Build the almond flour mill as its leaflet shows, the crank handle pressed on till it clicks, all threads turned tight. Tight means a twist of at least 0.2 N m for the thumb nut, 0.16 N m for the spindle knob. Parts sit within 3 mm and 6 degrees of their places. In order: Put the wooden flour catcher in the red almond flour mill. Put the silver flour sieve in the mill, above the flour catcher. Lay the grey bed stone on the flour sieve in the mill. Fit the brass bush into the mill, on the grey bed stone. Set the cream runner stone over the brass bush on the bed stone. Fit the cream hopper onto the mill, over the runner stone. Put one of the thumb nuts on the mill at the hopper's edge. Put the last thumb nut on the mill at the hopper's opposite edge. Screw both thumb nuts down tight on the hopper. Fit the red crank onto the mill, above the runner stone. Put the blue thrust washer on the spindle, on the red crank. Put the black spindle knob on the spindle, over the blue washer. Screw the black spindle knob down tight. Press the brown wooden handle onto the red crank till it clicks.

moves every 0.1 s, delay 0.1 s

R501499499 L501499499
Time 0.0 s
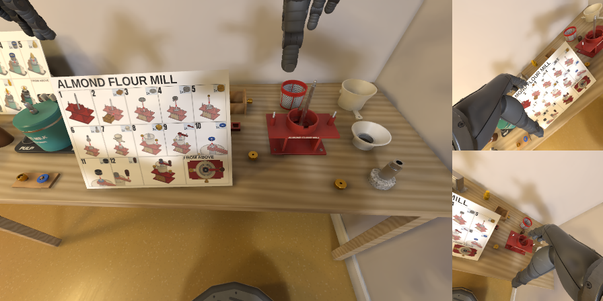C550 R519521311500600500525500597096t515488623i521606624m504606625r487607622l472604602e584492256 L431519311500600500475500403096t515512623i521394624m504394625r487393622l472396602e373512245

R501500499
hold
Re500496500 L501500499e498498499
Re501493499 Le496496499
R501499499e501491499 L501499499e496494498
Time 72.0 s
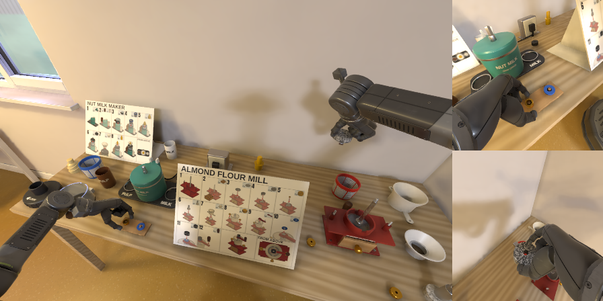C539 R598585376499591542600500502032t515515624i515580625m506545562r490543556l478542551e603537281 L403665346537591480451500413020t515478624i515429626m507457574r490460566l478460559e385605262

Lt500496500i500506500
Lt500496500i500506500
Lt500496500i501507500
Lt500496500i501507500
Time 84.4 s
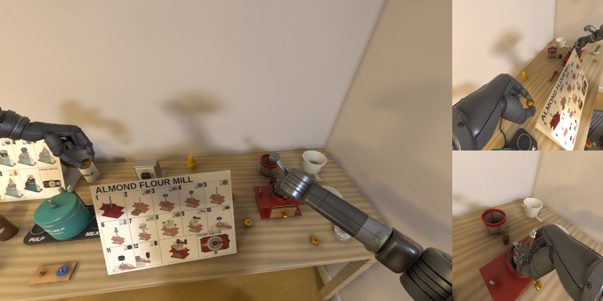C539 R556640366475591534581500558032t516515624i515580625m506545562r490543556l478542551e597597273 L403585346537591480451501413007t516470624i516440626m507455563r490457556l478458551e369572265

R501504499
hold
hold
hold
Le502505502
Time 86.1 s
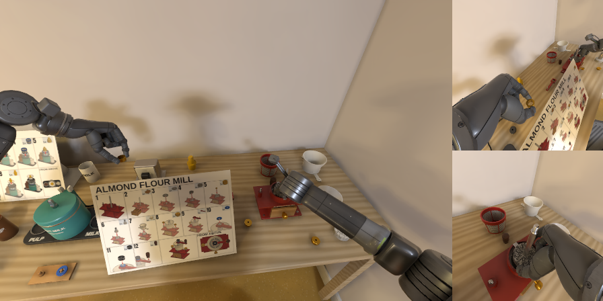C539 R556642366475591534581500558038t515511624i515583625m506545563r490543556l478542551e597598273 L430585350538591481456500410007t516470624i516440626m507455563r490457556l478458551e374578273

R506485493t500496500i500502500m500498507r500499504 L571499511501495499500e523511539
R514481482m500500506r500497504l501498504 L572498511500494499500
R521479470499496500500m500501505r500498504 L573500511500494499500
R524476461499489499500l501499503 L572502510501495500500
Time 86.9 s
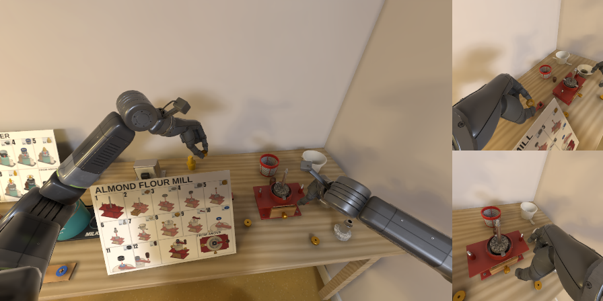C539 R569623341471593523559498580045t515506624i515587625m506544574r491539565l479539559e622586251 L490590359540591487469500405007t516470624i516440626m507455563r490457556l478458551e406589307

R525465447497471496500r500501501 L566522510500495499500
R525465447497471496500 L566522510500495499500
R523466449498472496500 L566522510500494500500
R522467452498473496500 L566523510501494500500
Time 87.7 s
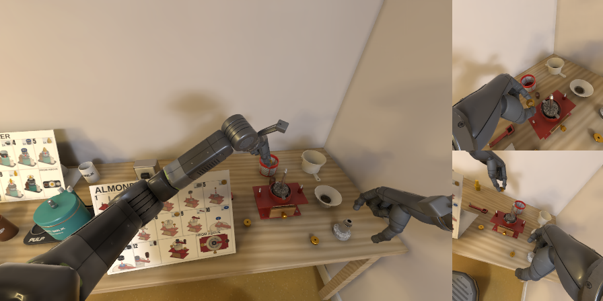C539 R584602307474597500501500600045t515506624i515587625m506544574r491540566l479539559e636562215 L540607367541591493482500402007t516470624i516440626m507455563r490457556l478458551e446595317

R499497499500498500500 L519508505500498499500e517496501
R498499500
hold
hold
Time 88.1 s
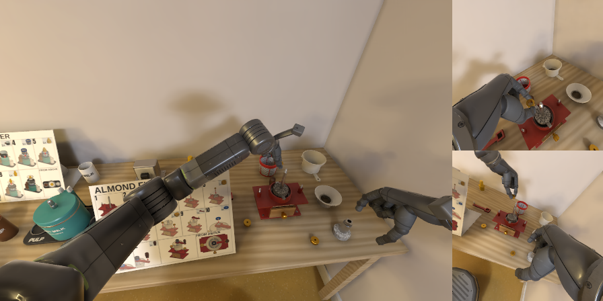C539 R585601306474597499498500600045t515506624i515587625m506544574r491540566l479539559e636561213 L548610368541591493484500401007t516470624i516440626m507455563r490457556l478458551e455593317

hold
hold
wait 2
R498499499 L498499500
R496499499 L497499500
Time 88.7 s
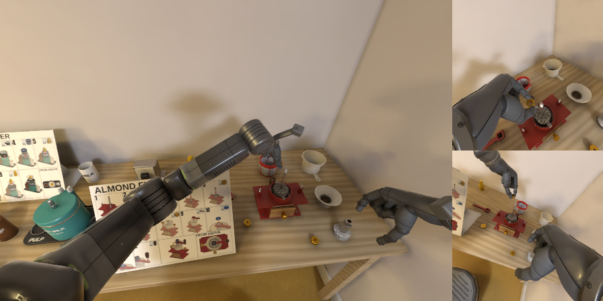C539 R585601306474596499499500600045t515506624i515587625m506544574r491540566l479539559e636561213 L548610369542591493484500401007t516470624i516440626m507455563r490457556l478458551e454594317

L497499500
hold
L498499500
hold
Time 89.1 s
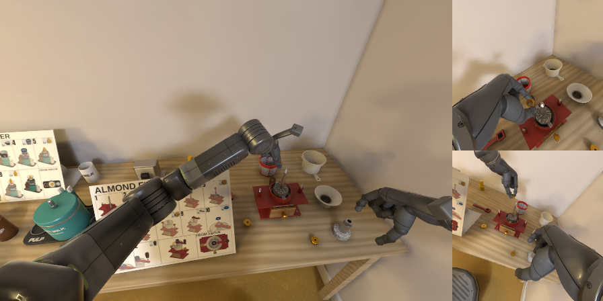C539 R584601306474596499499500600045t515506624i515587625m506544574r491540566l479539559e636561213 L547610369542591493484500401007t516470624i516440626m507455563r490457556l478458551e454594317

hold
L507500498
L514501496
L518503495
L515506496501499500500
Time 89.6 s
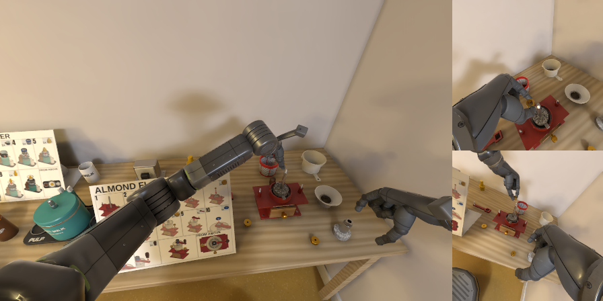C539 R584601306474596499499500600045t515506624i515587625m506544574r491540566l479539559e636561213 L552611368542591493484500401007t516470624i516440626m507455563r490457556l478458551e458593316

L508510497
L502513498
L498512500
L499510500t502489497
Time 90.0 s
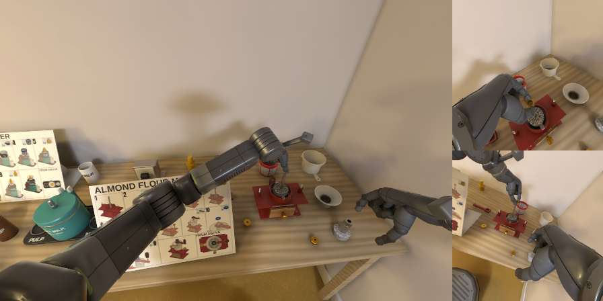C539 R584601306474596499499500600045t515506624i515587625m506544574r491540566l479539559e636561213 L554616367542591494485501401007t516470624i516440626m507455563r490457556l478458551e460595315

L499511499
L499513499
L499520499
L498527500
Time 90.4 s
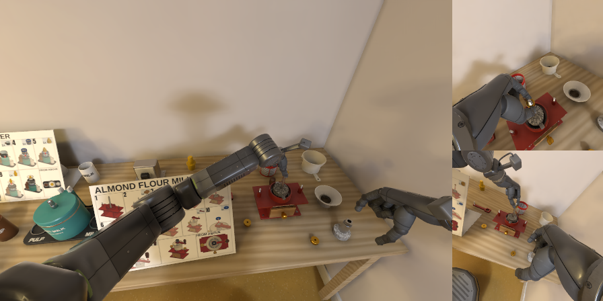C539 R584601306474596499499500600045t515506624i515587625m506544574r491540566l479539559e636561213 L554622368542591494485501401007t516470624i516440626m507455563r490457556l478458551e459598313

L499532499e499510493
L499531499
L499523499
L498517499
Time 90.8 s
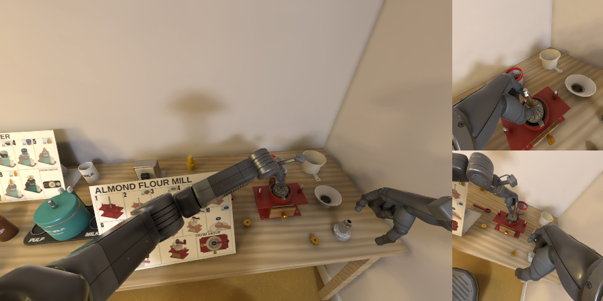C539 R584602306474596499499500600045t515506624i515587625m506544574r491540566l479539559e636561213 L554635367542591494485501401007t516470624i516440626m507455563r490457556l478458551e459602311

L499510499
L499509499
L499504500
hold
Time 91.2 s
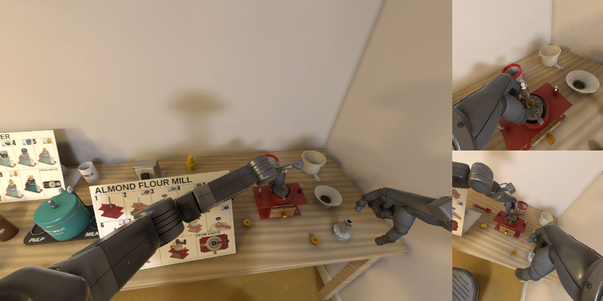C539 R584602306474596499499500600045t515506624i515587625m506544574r491540566l479539559e636561213 L554639367542591494485501401007t516470624i516440626m507455563r490457556l478458551e459604310

L499498500
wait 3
R503505505500498500500t500502500i500497500 Lt501492498i501509497
R509512511499495501500t500508500i500492500 Lt500497499i500503499
R518525522499490503500t500502500i500498500 Lt500501500i500499500
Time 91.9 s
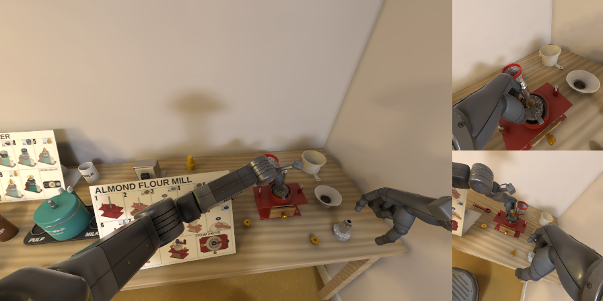C539 R585602307474597499498500600044t515506624i515586625m506544574r491540566l479539559e636561214 L554639368542591494485501401007t516470624i516440626m507455563r490457556l478458551e459604310

R526535531499485505500t500510500i501490500m500500499r500500498l500501499 Lt500501500i500499500
R532543538499482506500t500502500i500496500m500500501r499500500l500500501 Lt500502500i500498500
R534544539499481506500t500503500m500500501l500500501 L499498500t500502500i500498500
R532542537499482505500t500501500i500497500r500500501 L498494500t500505500i500493500m500500502r500501501l500501501
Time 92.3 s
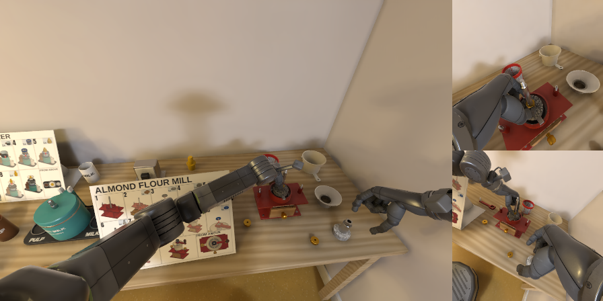C539 R595615318468594492479502598031t515514625i515577626m506544574r490540565l478539559e635568223 L554639368542591494485501401010t516472624i516438626m507455563r490457556l478458551e459604310

R529538534499484504500t500511499i501488498m500500498r500500498l501500498e482525550 L496490500r500501502
R526534530500486503500t500502500i500501500m499500500r501500500l501500500 L490486500t500502500m500502507r500502506l501502505
R522531525500488503500i500505500m500500501r500500501 L479484501i499499500m499502508r500501504l501501504
R517528519500491502500m500500501r500500501l500500501 L469480501500501500500m499501507r500501507l501501506
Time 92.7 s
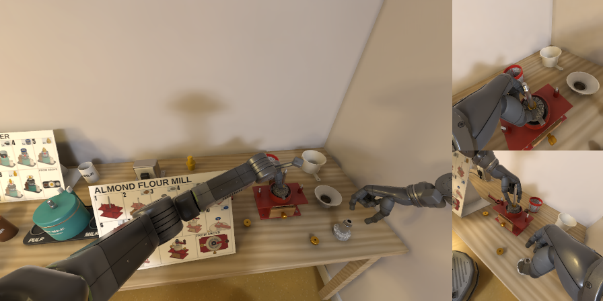C539 R606631332464592482457501590022t515520624i516571625m506544573r490540565l479539559e627579243 L553636368542591494485501401018t516476624i516431626m507456566r490458558l478460553e457603310

R510524511500495501500 L462474494500503501500m500499504r500501505e465494506
R504519504500498499500 L459466485500505502500t499500500m500500502r500501503l500501503e460490507
R501509499 L457459478500507504500m500499502r500500502
L455457473500509504500m500500501r500500501l500500501
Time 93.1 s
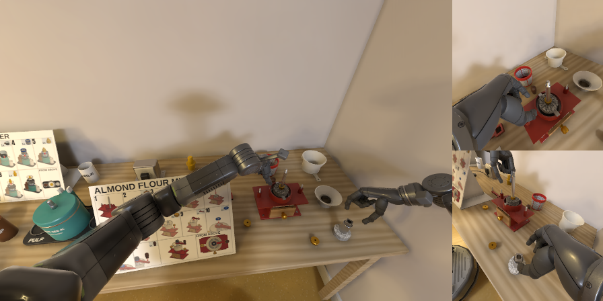C539 R611642337463590478449500586029t515516625i515578625m506544574r490540566l479539560e620584256 L539626366540591494481501402017t515476624i515431626m506457573r490460565l479461559e444601312

L455457472500510504500
L453459471500509504500
R499499500500500500500 L451465470501509505500
L447473468501510505500
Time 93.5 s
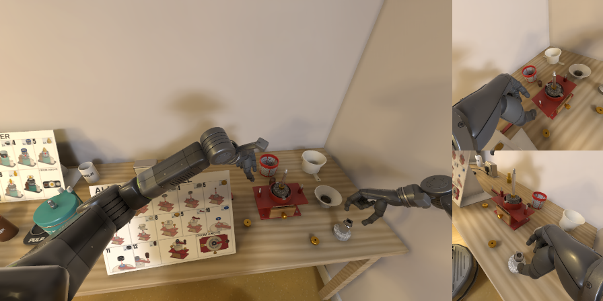C539 R612643337464591478449500586029t515516625i515578625m506544574r490540566l479539560e619584257 L521609355534593490470501405017t515476624i515431626m506457574r490460566l479461560e427596313

L444482466500510504500
L443489465500509504500
L446495466501509504500
L451498469501508504500
